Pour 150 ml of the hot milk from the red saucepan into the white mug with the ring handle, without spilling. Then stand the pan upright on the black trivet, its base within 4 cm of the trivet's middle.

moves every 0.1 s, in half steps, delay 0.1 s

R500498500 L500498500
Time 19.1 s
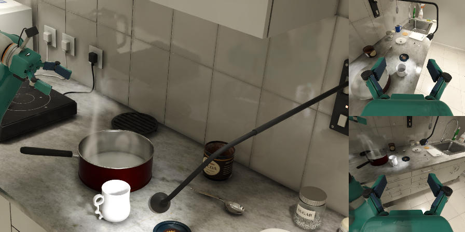C526 R387671493585524547549498413096e282629501 L436652591590534472470501405096e388670668

L501500504501498503500
L501506511503496505500
L503512524504490508500
L505520539507484513500
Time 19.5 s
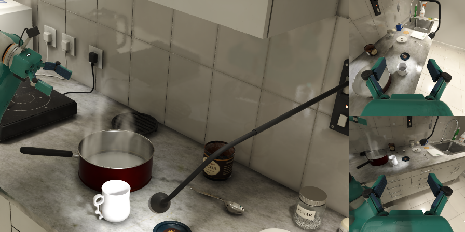C526 R387671493585524547549498413096e282629501 L437654593590537476473502404096e386669669

L503524551507478517500
L499528558508476521500
L496530560508474521500
L492528560508474521500
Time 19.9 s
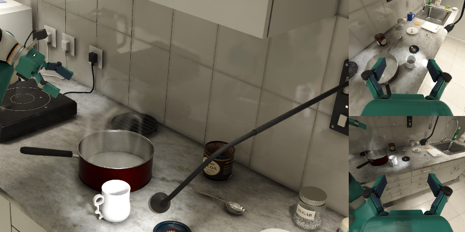C526 R387671493585524547549498413096e282629501 L437660605586550493489505401096e373667669

L487526561506474523500
L484526560506474523500
L478524558506474523500
L472522556504472522500
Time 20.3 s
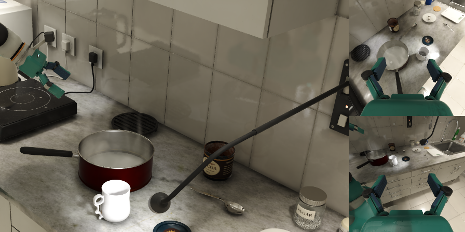C526 R387671493585524547549498413096e282629501 L434666618576564511507509401096e357662666

L469518553502472521500
L465518552502472521500
L467514546500474519500
L468510536499478516500
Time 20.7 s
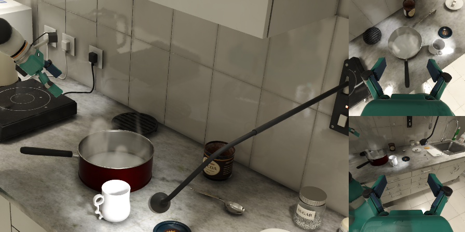C526 R387671493585524547549498413096e282629501 L427670629562574526525512404096e344657659

L476506524498484512500
L485504516500490508500
L493500508501494504500
L497498503
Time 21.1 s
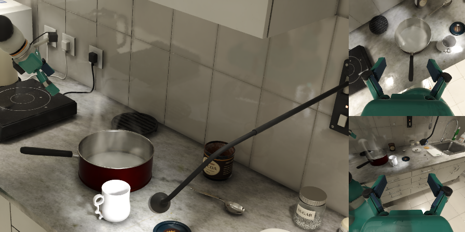C526 R387671493585524547549498413096e282629501 L423671633555578530532514406096e338654654

hold
hold
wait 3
L500496500
hold
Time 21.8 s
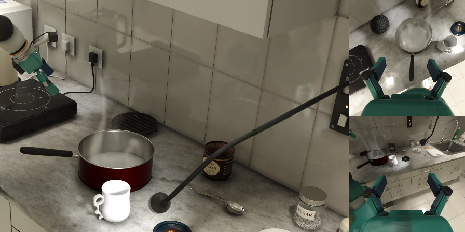C526 R387671493585524547549498413096e282629501 L423671633555578531532514406096e338654654

hold
hold
R500502500 L500502500e492500491
R500510500e500512500 L500510500e492508491
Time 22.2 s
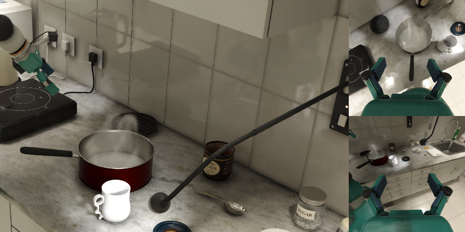C526 R387671493585524547549498413096e282629501 L423671633555578531532514406096e338654654

R500524500e500526500 L500522500e497524497
R500536500e500538500 L500536500e494536494
R500546500e503544499 L500546500e477534478
R500548500e503542497 L500548500e470530470
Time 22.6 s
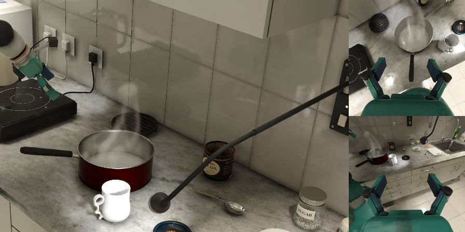C526 R387678493585524547549498413096e282636501 L423678633555578531532514406096e336660651

R498544499e503542499 L498544499e483534482
R500540500e500542500 L500540500e494540494
R499538502e500542500 L500540500e498542499
R500536500e500540500 L500536500e501542503
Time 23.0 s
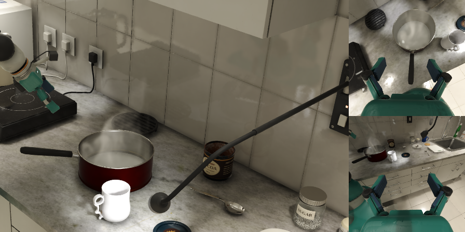C526 R387688493585524547549498413096e283645501 L423688633555578531532514406096e333668649

R500536500e500540500 L498536499e498540499
R500536500e500540500 L500536500e500540500
R500538500e500540500 L500538500e501540498
R500538500e500542500 L500536500e500540500
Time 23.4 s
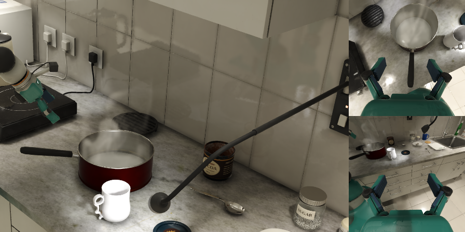C526 R387696493585524547549498413096e283653501 L423696633555578531532514406096e333676649

R500538500e500542500 L500538500e495538494
R500538500e500542500 L500538500e497540497
R500538500e500542500 L500538500e500542500
R500538500e500542500 L500538500e503544503
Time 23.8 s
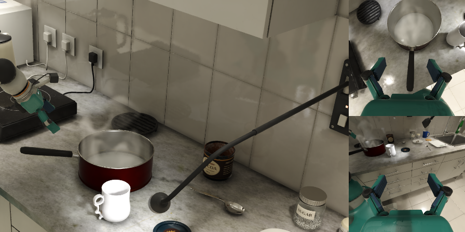C526 R387706493585524547549498413096e283662501 L423706633555578531532514406096e333685649

R500532500e497542501 L500534500e517550518
R500522500e497538503 L498522499e535552536
Re497520503 L500508500e526530525
Le506508506
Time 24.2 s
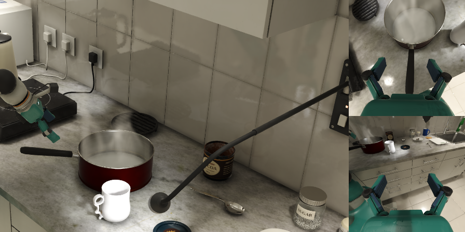C526 R387711493585524547549498413096e282669502 L423711633555578530532514406096e338694654

hold
hold
hold
R500500500 L500504500503500503500
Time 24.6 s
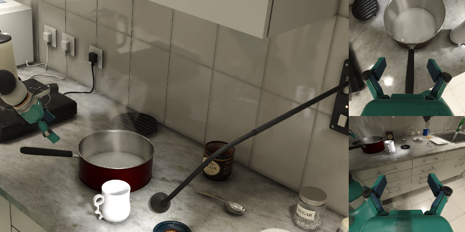C526 R387711493585524547549498413096e282669501 L423711633555578531532514406096e338694654

L503510499506500506488
L511522499507500511500
L516534501509500513500
L518544501505500516500
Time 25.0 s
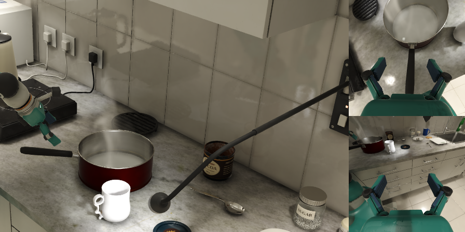C526 R387711493585524547549498413096e282669501 L425715633550580534532520407094e332685639

L522554503499500518481
L524560505492498519476
L524562505486500519500
L523562507483500516480
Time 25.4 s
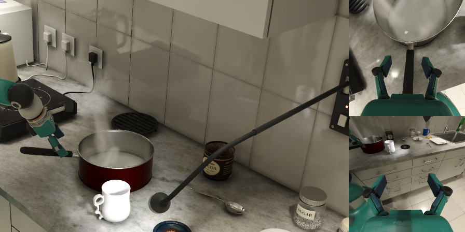C526 R387711493585524547549498413096e282669501 L429727633538586533529523407061e337672617

L522556509484500510500
L518550510487500507500
L514540509491500501500
L512530508
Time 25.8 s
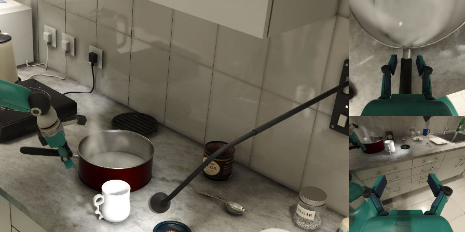C526 R387711493585524547549498413096e282669501 L434739635531592524528515405048e348667608

L506520506
L503512503
L502504501
hold
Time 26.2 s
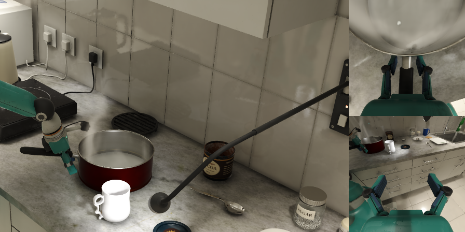C526 R387711493585524547549498413096e282669501 L435743636532592523528514405048e350666607

L500498500
L500498500500500500460
L500498500498500499460
L500498500498500499460
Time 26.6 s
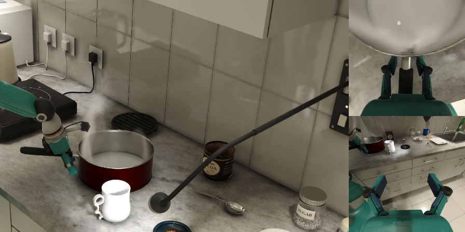C526 R387711493585524547549498413096e282669501 L435743636532592523528514405044e350666607

L499498502500500500460
hold
hold
hold
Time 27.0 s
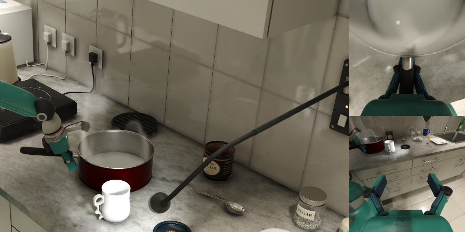C526 R387711493585524547549498413096e282669501 L435743637532592523528514405004e351666607

hold
hold
hold
L500494500
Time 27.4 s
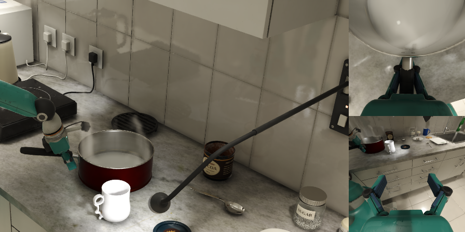C526 R387711493585524547549498413096e282669501 L435743637532592523528514405004e351666607

L500490500500500500500
L501478498
L501460498502502501500
L502440501505506497500
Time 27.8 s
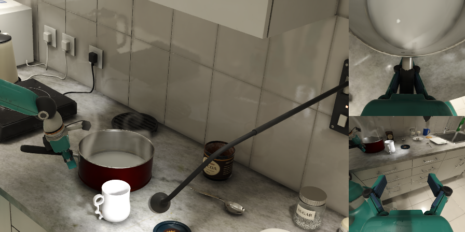C526 R387711493585524547549498413096e282669501 L435740636527594522527514405004e351666608

L506422500507510492500
L510408501512514487500
L508396500514518488500
L513404500516520488500
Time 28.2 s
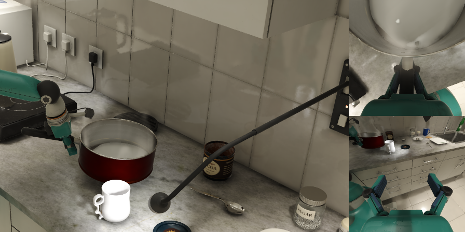C526 R387711493585524547549498413096e282669501 L436724636527593524516520403004e349667613

L515418498516520488500
L515432498516520488500
L515436498514520488500
L517442499514520488500
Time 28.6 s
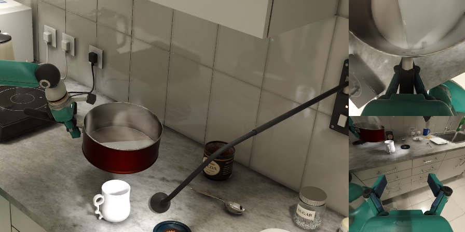C526 R387711493585524547549498413096e282669501 L440709636531590530499532405004e350669620

L518446497514520488500
L518452495514520488500
L518454495514518488500
L518458495517518486500
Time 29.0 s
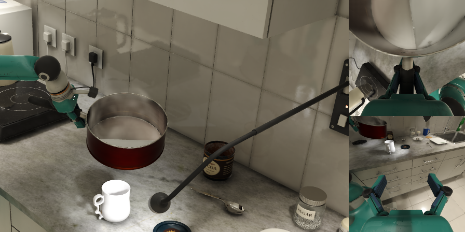C526 R387711493585524547549498413096e282669501 L443702635536587535487541410004e354670625

L518462495515518486500
L517466493515518486500
L517470493515516486500
L518476491515514484500
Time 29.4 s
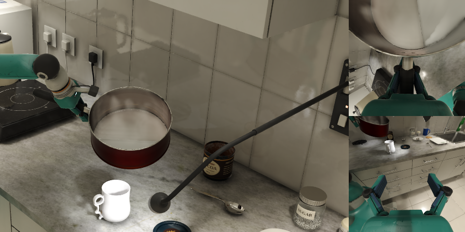C526 R387711493585524547549498413096e282669501 L447697634543581541477554419004e357671629

L516482490515514486500
L512486489515512486500
L508492488513510485500
L505498489511508485500
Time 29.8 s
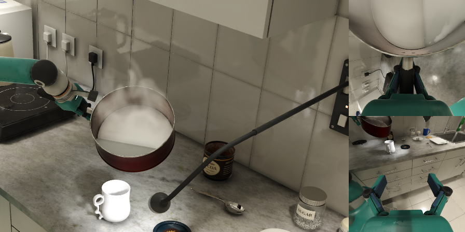C526 R387711493585524547549498413096e282669501 L451696632550572548472566430004e358672632

L503502490507506483500
L500502492505504483500
L497500495503502484500
L497498495501500484500
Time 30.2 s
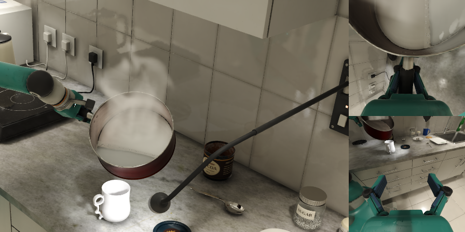C526 R387711493585524547549498413096e282669501 L452698630555566551474572436004e357673634

L495496496
L497494497
hold
L498490499496500486500
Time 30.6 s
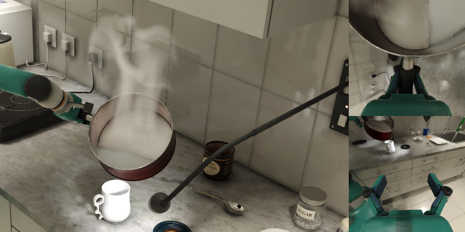C526 R387711493585524547549498413096e282669501 L451699630555565551474572436004e357674635

hold
hold
hold
hold
